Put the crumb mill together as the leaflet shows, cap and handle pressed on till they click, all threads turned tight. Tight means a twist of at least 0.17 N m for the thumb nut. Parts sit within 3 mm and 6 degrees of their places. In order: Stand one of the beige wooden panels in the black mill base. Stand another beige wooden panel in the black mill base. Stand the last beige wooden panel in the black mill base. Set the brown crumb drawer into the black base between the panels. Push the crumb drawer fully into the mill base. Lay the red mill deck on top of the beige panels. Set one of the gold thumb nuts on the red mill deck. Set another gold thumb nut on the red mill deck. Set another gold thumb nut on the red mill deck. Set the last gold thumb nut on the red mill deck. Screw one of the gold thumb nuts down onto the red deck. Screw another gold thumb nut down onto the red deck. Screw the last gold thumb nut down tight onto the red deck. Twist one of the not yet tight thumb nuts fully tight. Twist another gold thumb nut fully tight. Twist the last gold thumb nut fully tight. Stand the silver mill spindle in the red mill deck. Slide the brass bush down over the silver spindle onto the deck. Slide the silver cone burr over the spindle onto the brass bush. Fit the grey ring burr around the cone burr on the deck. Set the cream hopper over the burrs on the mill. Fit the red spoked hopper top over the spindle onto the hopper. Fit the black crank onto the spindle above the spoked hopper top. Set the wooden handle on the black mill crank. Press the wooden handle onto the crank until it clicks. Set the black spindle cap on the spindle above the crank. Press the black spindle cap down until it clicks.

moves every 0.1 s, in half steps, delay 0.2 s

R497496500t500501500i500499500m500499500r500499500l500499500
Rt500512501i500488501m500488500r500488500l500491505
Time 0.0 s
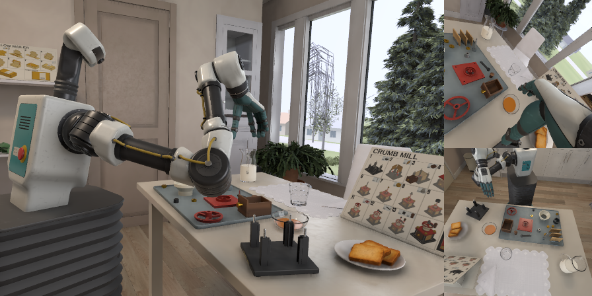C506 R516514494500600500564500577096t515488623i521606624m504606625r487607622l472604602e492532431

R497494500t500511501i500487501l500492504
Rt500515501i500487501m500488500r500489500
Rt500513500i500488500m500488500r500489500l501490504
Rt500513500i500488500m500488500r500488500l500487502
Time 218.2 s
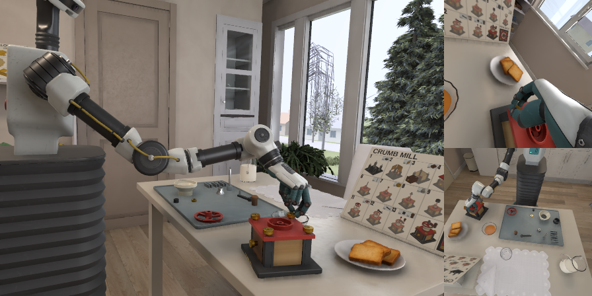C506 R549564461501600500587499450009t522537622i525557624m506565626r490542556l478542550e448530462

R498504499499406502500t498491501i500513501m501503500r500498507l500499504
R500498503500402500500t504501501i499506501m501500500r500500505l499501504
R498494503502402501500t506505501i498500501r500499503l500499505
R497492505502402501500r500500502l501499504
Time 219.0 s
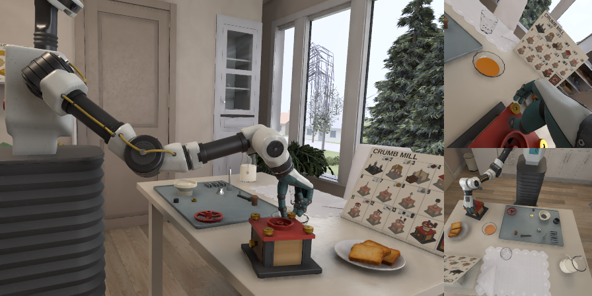C506 R549565460500600499579501562035t514522624i524572626m506572626r490541564l478539559e450526444

R496494502
hold
Rt500502500i500497500m500497500
R497498500t500504500i500494500m500494500
R497502500t500504500
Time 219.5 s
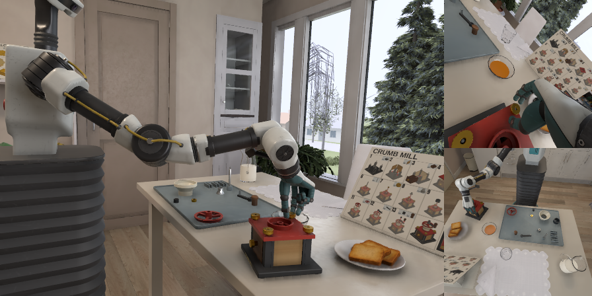C506 R549565461500600500565500576034t515522624i523571626m506572626r490540566l478539559e455519444

Rt500504500i500494500m500494500
Rt500504500i500494500m500494500
Rt500504500i500494500m500494500
Rt500504500m500494499
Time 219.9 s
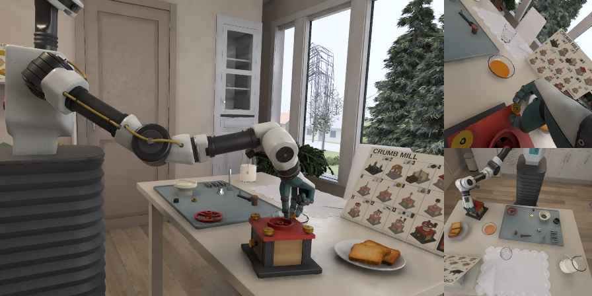C506 R549566460500600500565500576024t515526624i523565626m506566626r490540566l478539559e455519444

R494496501498508499500t500502500i500497499m500498499
R494496501500522500500t501514496i499492497m499493496r500500499l500500499
R494496501500530500500t503525491i498487495m499488494r500500497l501500497
R496496499500534500500t505530488i497484494m499485493
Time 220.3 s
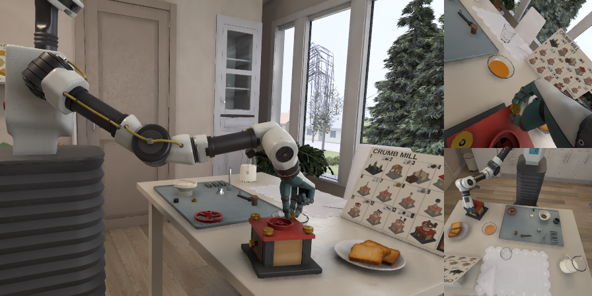C506 R549566461500600500566500575019t515528625i524562626m507562626r490540566l478539559e455520444

R497494500500524500500r500500497
Rt507529489i497484494m499484493r500500497l501501498
Rt508529488l501500498
Rt509529488r500500497l500500498
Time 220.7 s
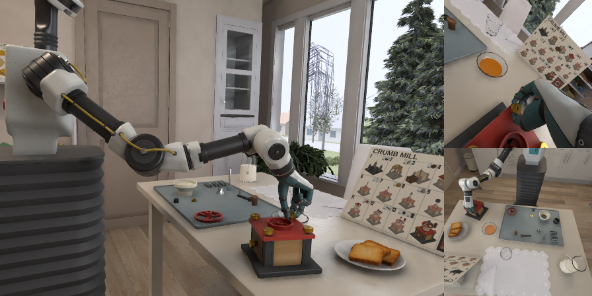C506 R548566461500600500580500560015t512531624i524560625m506562625r490540563l479539557e451525443

R497494500498502499500l500500498
R497494500498524499500r500501497l500500498
R497496500500554500500
R497494500500572500500t510529488r500501498l500501498
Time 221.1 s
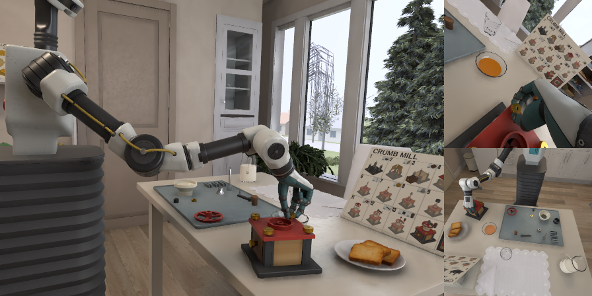C506 R548566461500600500582500558014t512531624i525559625m505561625r490540559l479540554e451526443

R497494500500576500500
R497496500500576500500t514529488i495485494m500483492r500501499
R495494504500574500500t515528488i495483493m500486493l500501499
R495494504498566499500
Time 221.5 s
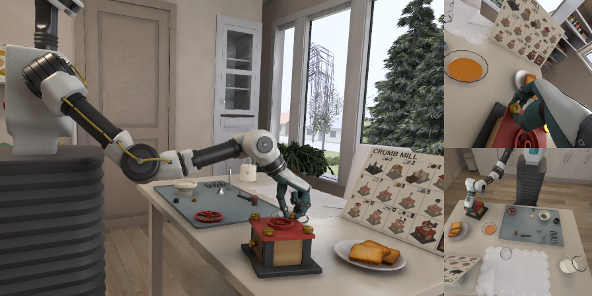C506 R549566460500600500598500518012t509532623i526559625m505559625r490541557l478540552e446532447

R495494504497556500500t520528488r499501499l500501499
R495494504500538500500
Rt511526490i496481493m500491496
hold
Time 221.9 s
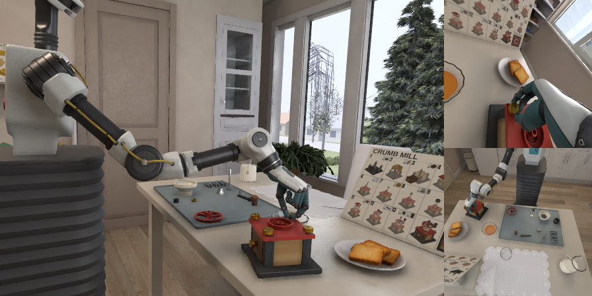C506 R549566459500600499595499468005t507536622i525561626m505552622r490542556l478542551e446533456

hold
R498494513500500503500t512522491i495482494m500493497r500501500
Rt512514495i495485495m500498499r500500501l500499501
Rt509495501i497499498m501512502r500499502
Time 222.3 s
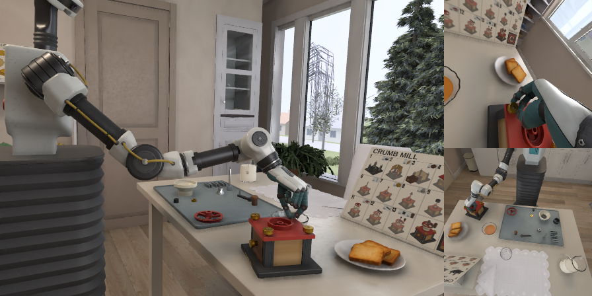C506 R549566459501600499593499464000t505543620i527560626m505549621r490543556l478542551e446532457

R495492514t505478504i498513500m501520504r500498505l501498505
R496482512t505474504i499515500m501525504r500498508l501498507
R498472510t508473503i500517499m501521502
R498470503t508486501i499509499m501511500
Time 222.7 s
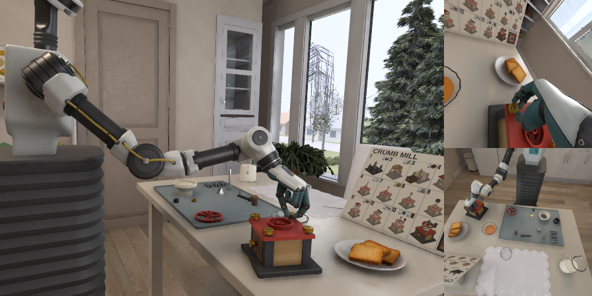C506 R548565460500600499593499464017t506532622i525566626m505563624r490541559l478540554e447532458

R497472498t506496500i499503499r500500502l500500502
R497482498t503502500
Rr500500501
hold
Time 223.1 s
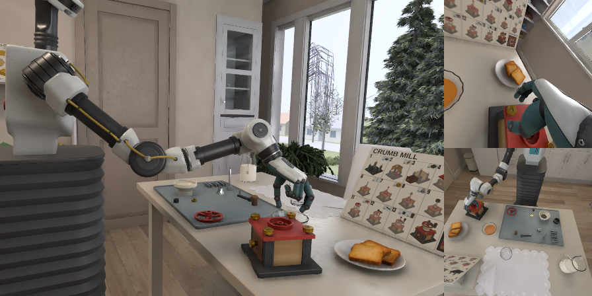C506 R549560461500600500593500464049t515514624i524578625m506578625r490540565l478539559e448531458

Rl501500500
R497496500
R500496493500490500500
R501494484501480498500
R501494474501472498500
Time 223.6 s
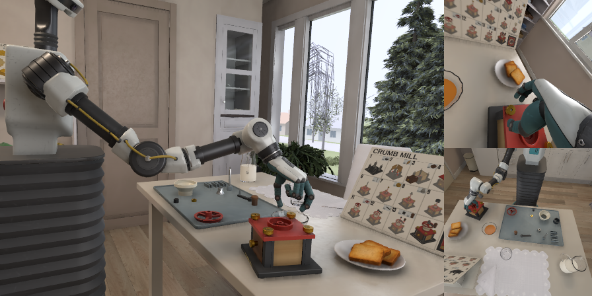C506 R549560460500600500594500465047t515516624i524578625m506578625r490540566l479539559e448530458

R503494468500466500500
R504494466500462500500
R506494467500462500500
R506494467500464500500
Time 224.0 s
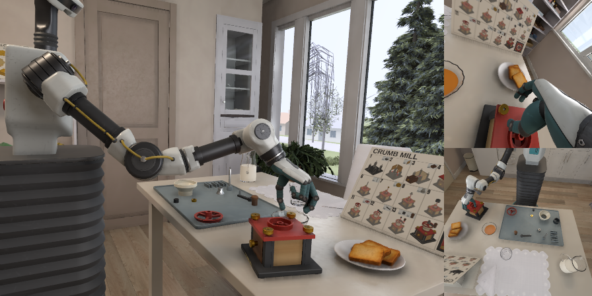C506 R550560455500600500599500486047t515516624i524578625m506578625r490540566l479539559e448531451

R504494466501464498500
R504494466501462498500
R504496466500462500500
R506494467500462500500
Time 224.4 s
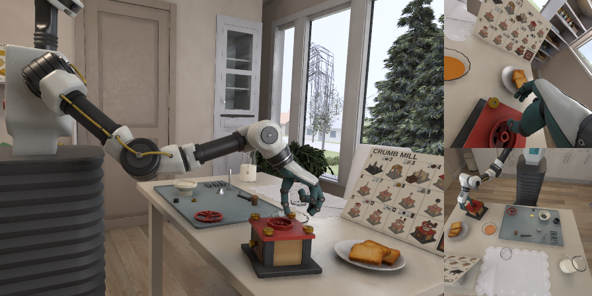C506 R551559448500600500599500513047t515516624i524578625m506578625r490540566l479539559e449528441

R504494466500462500500
R504494466500464500500
R503494468500464500500
R503494475500470500500
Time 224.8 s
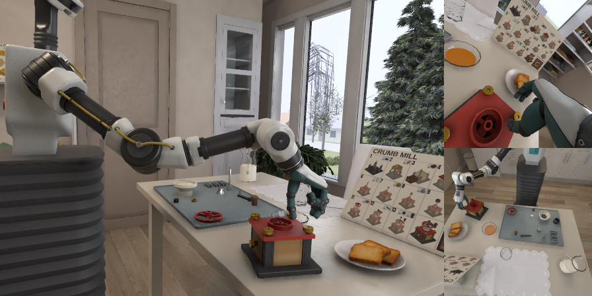C506 R553559440500600500592500540047t515516624i524578625m506578625r490540566l479539559e452521435

R501494481500478500500
hold
R496496499500496497500
R494496501
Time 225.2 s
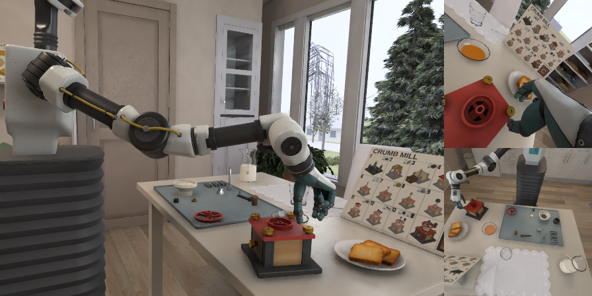C506 R554559435499600500582500557047t515516624i524578625m506578625r490540566l479539559e457512435

hold
R494496501t500504500i500495500m500495500
R494506501
R494514501t500504500
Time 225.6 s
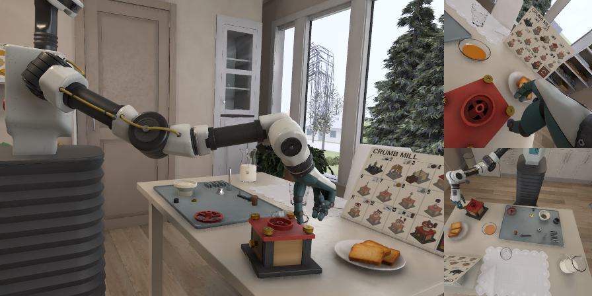C506 R554559435501600500582499558047t515516624i524578625m506578625r490540566l479539559e457512434

R494520501499500502500t500504500i500496500m500495500
R494522501i500496500m500495500
R494516501t500503500i500496500
R494508501t499503500i500496500m500495500
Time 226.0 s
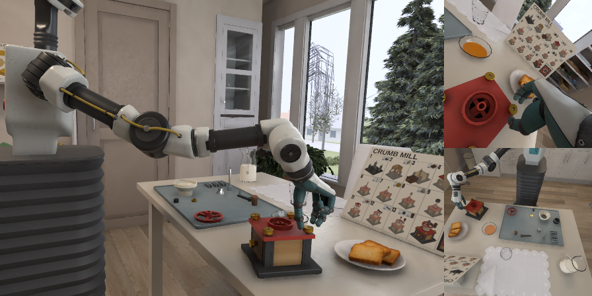C506 R554563435500600500582500557035t515521624i524572625m506571625r490540566l479539559e457511435

Rt499503500i500496500m500495500
Rt500504500i500496500
Rt500504500i500496500m500495500
R494496501t500504500i500496500m500495500
